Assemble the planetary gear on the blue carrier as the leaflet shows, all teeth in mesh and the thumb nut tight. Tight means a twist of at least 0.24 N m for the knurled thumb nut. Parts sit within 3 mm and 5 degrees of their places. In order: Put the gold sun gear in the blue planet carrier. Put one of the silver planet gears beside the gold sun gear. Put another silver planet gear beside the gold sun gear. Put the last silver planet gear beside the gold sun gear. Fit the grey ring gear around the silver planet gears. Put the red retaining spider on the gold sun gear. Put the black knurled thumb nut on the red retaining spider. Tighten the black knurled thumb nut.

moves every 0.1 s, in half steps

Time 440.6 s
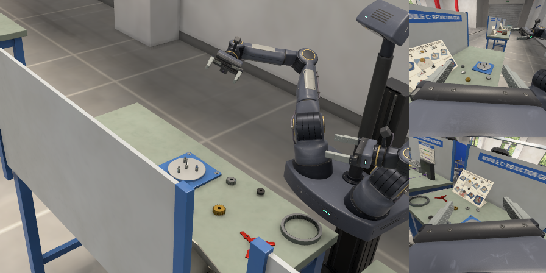C532 R528716703471507405410465525110e622723761 L610715582410508544544505590110e717686607

R502498498 L502500498500500500460
L486512501500500498460
L464528503499500496460
R500500498 L442548507496502491500
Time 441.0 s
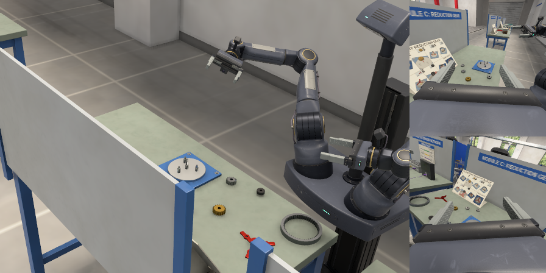C532 R528716703471507405410465525110e622723761 L605719582411510544544504589092e715685604

L428562508493502483469
L422570509489504478500
L419574512489506476500
L421574513489506476500
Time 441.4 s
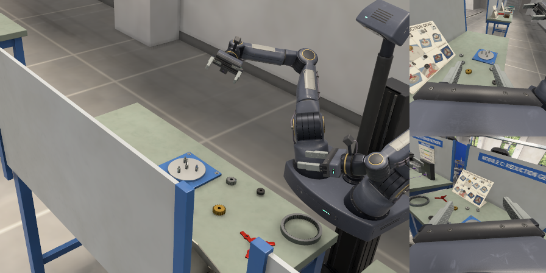C532 R528716703471507405410465525110e622723761 L589734585415527546549503587068e703681588

L421576515487506474500
L423576515487504474500
L425576515487502476500
L425576515487498476500
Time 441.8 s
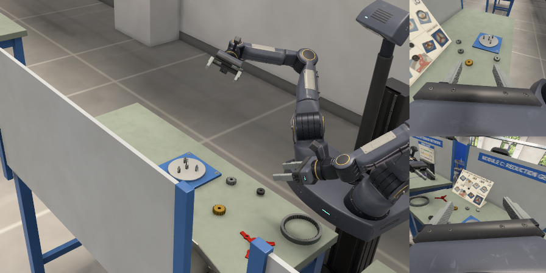C532 R528716703471507405410465525110e622723761 L573750589424546545552502585068e685680573

L428576516487496476500
L428576516487492476500
L426578517487488474500
L426576519487486474500
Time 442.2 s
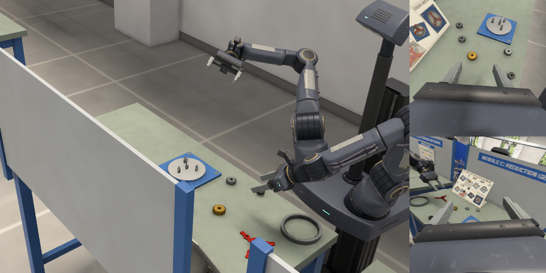C532 R527716703471507405410465525110e622723761 L557766593431563536547501588068e664683567

L429572520489484474500
L429572520489482474500
L428570518489482474500
L426570519489484474500
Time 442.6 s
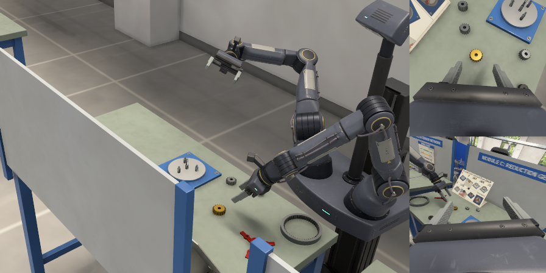C532 R527716703471507405410465525110e622723761 L542782597442578523537500593068e640686581

L429566520491486475500
L437558521492490481500
L450544516496494489500
L471524508
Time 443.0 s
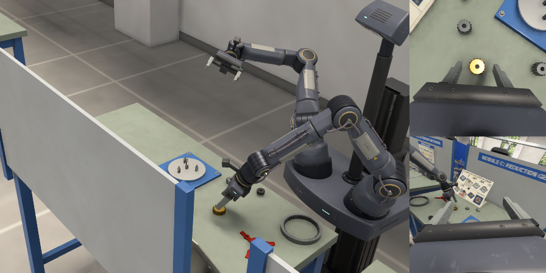C532 R527716703471507405410466525110e622723761 L529793601451585517531499595068e621695598

L488508502
L500500500498500500500
hold
hold
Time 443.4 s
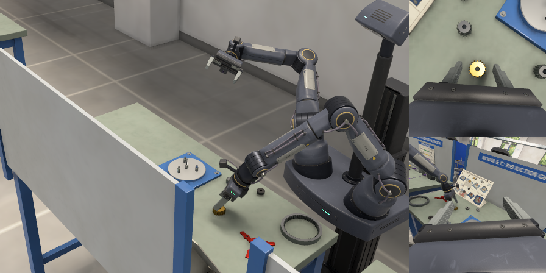C532 R527716703471507405409465525110e622723761 L528794601451586516531500595068e619696599

L502498500
hold
hold
L504496499
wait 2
L504500499
L506518499
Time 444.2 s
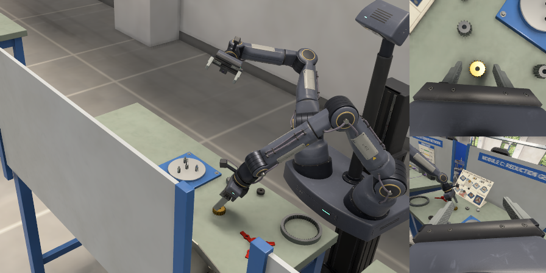C532 R527716703471507405410465525110e622723761 L528793601451586516531500595068e620696599

L508536498
L506544499
L504538499500500500460
L504524499500500500460
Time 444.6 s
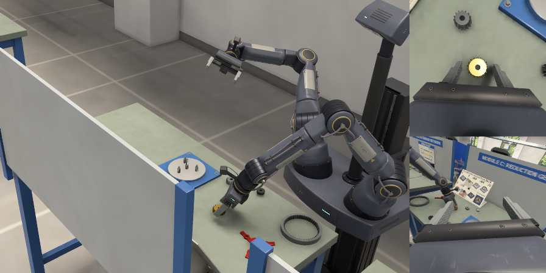C532 R527716703471507405410465525110e622723761 L529801601451586516531500595068e616699597

L504508499500500500460
L502500500500500502460
L502498500500500502460
L502498500500500500490
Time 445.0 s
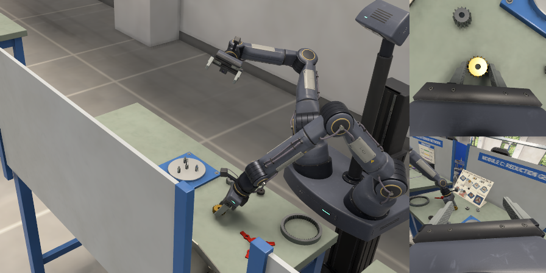C532 R527716703471507405410465525110e622723761 L529803601451585516531500595048e616700596

L502498500500500500490
L502498500500500500490
hold
hold
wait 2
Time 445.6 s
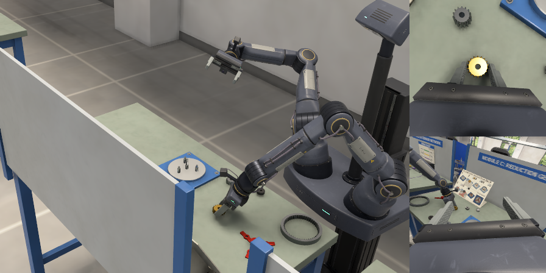C532 R527716703471507405410465525110e622723761 L529803601451586516531500595048e616700597

L502476500
L505450503
L519428513500506502500
L537424521500512500500
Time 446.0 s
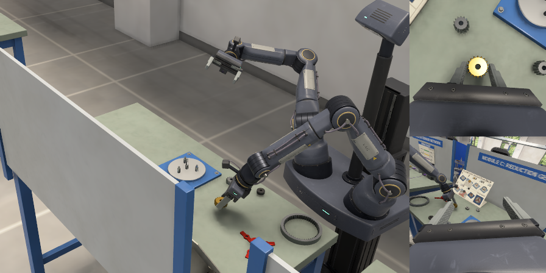C532 R527716703471507405409465525110e622723761 L532793603451585518534500594048e620695598

L550422527500516500500
L555428530500514500500
L548440525500512500500
L536456519500508500500
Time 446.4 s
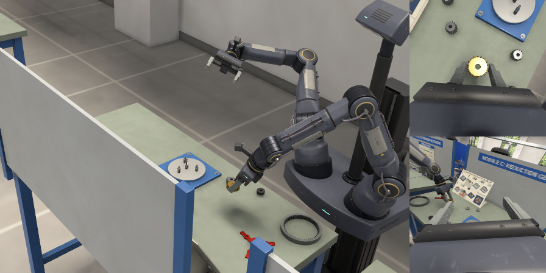C532 R527716703471507405409465525110e622723761 L541779609453586522543500590048e633686599

L520476510
L509490504
hold
hold
hold
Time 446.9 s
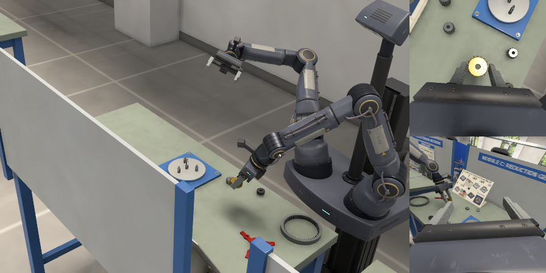C532 R527716703471507405410465525110e622723761 L543777609453586522543500590048e636685600

B500494501
B500484504
B501472507
B501462509
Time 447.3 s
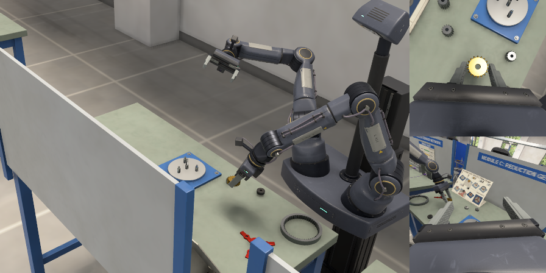C532 R524716706472507404409465524110e617723766 L540777613453586522542500591048e633685604

B501452510
B502445512
L502498500 B502439514
B502433516
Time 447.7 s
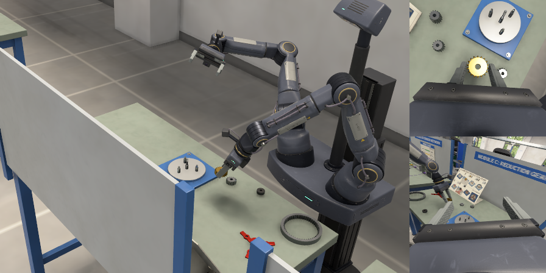C532 R508716719475507403409465521110e600723782 L528777627452586520539500592048e621685622

B502432516
B503431516
B503433515
B502437514
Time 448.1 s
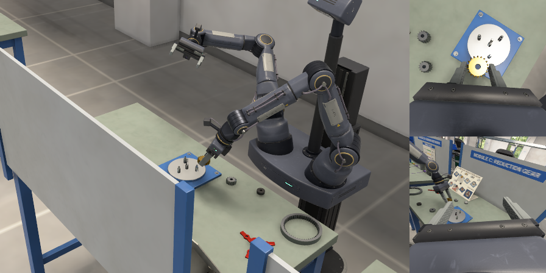C532 R488716736480507402408466517110e577723802 L512777644452586518535500594048e606685643

B501444513
B501452511
B501461509
B501470507
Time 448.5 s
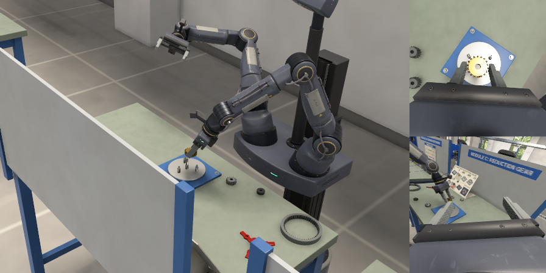C532 R473716746483507402407465513110e560722816 L500777656451586516532500595048e594685658

B501482504
hold
hold
hold
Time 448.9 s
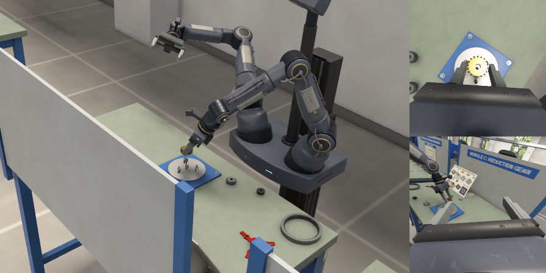C532 R470716748484507402407465513110e556722819 L498777658451586516531500595048e591685661

hold
hold
hold
hold
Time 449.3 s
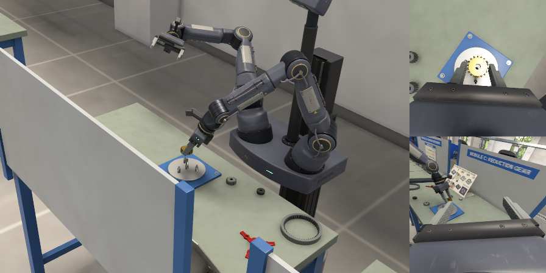C532 R470716749484507402407465513110e556723819 L497777658451586516531500595048e591685661

L506518499
L507536496
L507544496
L506538497
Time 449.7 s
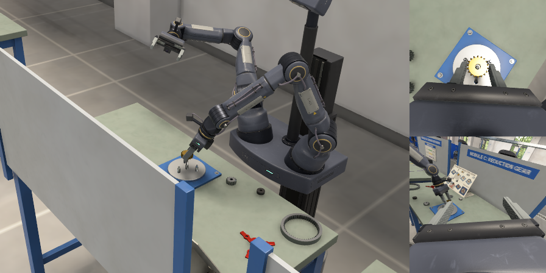C532 R470716749484507402407465513110e556723819 L498784658451586516531500595048e589686659

L504534499
L504534499
L502532500
L502532500
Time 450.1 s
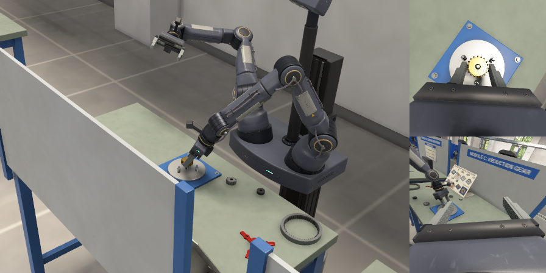C532 R470716749484507402407465513110e556723819 L498790658451586516531500595048e585689657

L502530500
L504530499
L504514499
hold
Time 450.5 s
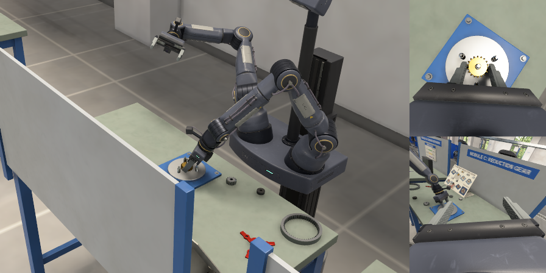C532 R470716749484507402407465513110e556723819 L498797658451586516531500595048e582691654

L502500500
hold
L502502500500500500510
L502502500500500500507
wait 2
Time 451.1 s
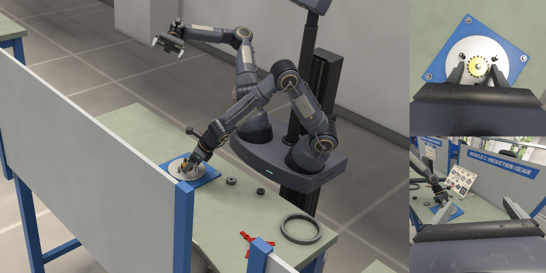C532 R470716749484507402407465513110e556723819 L498797658451586516531500595058e582691654

L502494500
L502466500
L504440497500498500505
L502426481500492500500
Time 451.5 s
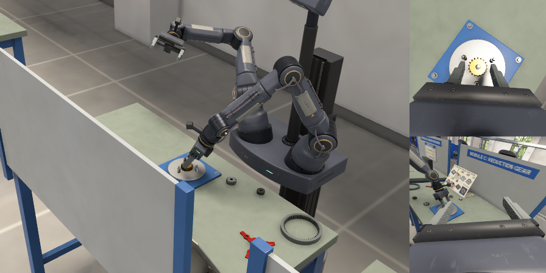C532 R470716749484507402407465513110e556723819 L498791658451586516531500595055e585689657

L504432456500486500500
L503466424500480500500
L505504401500476500500
L505526389500474500500
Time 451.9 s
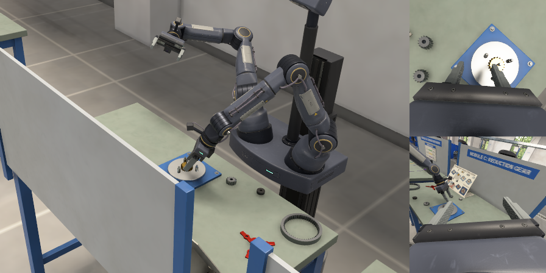C532 R470716749484507402407465513110e556723819 L499784644449586509518500598060e588687656

L505528389500472500500
L506526387500470500500
L507526389500468502500
L506526387500466502500
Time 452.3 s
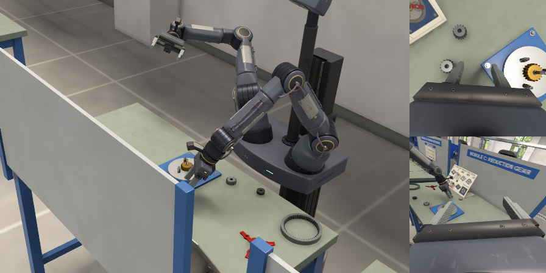C532 R470716749484507402407465513110e556723819 L499791617448586497493499600060e584691649

L507526393498468500500
L505520411498478500500
L505514432500488500500
L505508462
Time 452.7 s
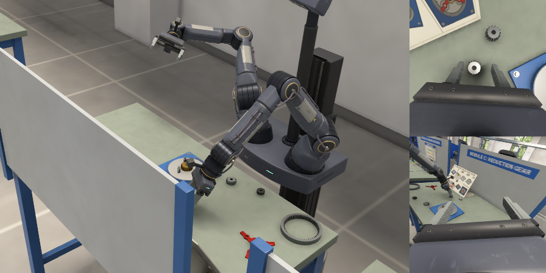C532 R470716749484507402407465513110e556723819 L500795601449586490480500598060e580696643

L504502487
hold
hold
hold
hold
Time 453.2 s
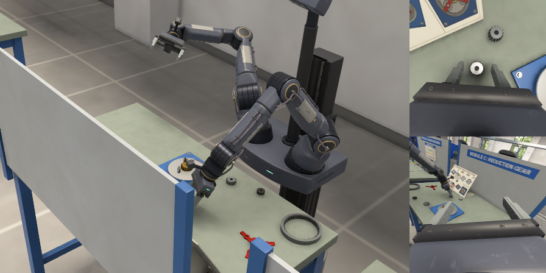C532 R470716749484507402407465513110e556723819 L500795600450586490479500598060e579697642

L502516498
L502532498
L502536498
L502530500500498500460
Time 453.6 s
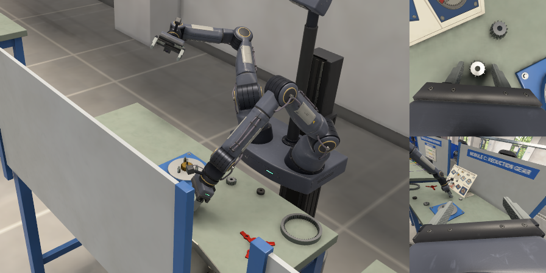C532 R470716749484507402407465513110e556723819 L499801599450586490479500598060e578699640

L502518500498500500460
L502508500500500502460
L502502500500500502460
L504500499500500500460
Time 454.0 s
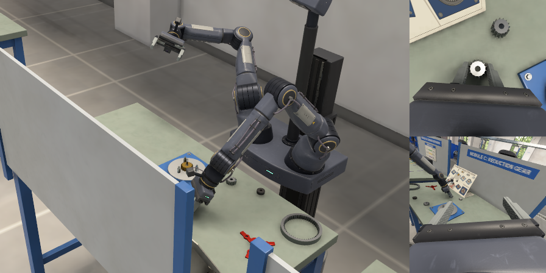C532 R470716749484507402407465513110e556723819 L499803599449585489479500598040e577700639

hold
L502500500
hold
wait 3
L503468504
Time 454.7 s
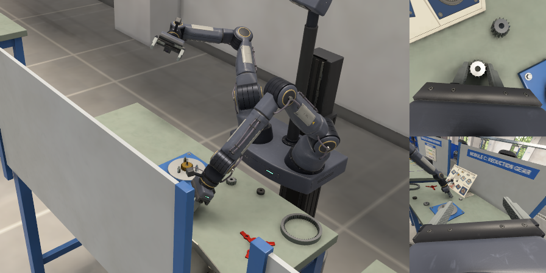C532 R470716749484507402407465513110e556723819 L499803599449586489479500598040e577700639

L505438513500502500500
L510436549500512500500
L517458586500520500500
L517472609500524502500
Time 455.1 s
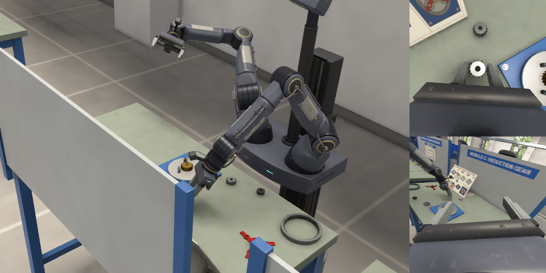C532 R470716749484507402407465513110e556723819 L502792612448585494489500599040e583693646

L517478617500526500500
L515482617500526500500
L514482622500526500500
L516482621500526500500
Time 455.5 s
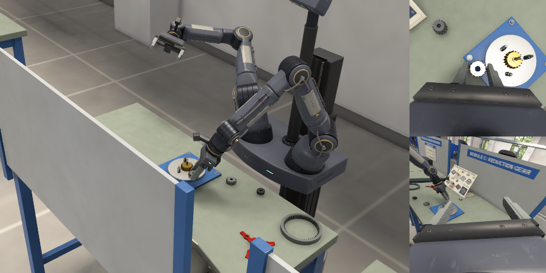C532 R470716749484507402407465513110e556723819 L504788636448585503507501600040e590687653

L516484613502524500500
L515492595502520500500
L513502565500514500500
L507502537
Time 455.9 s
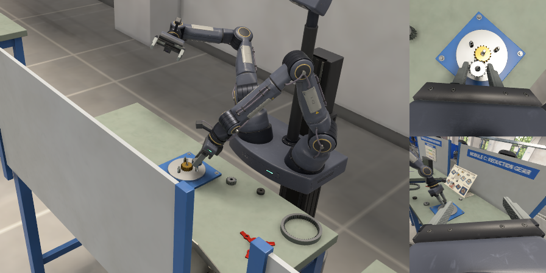C532 R470716749484507402407465513110e556723819 L507787654449586510520500598040e593684659

L505498513
hold
hold
hold
hold
